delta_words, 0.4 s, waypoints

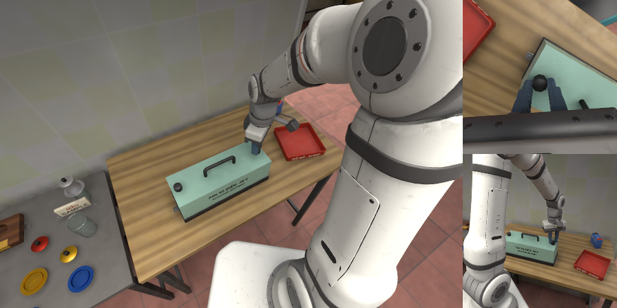R 81 527 429, 0 100 1, -44 1 -90, 23. Base. Head 8 53. Camera 1410, 0 79 61, 100 0 0

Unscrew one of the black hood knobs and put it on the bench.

R up 1 ccw 51 close 23 B500500500 E499500
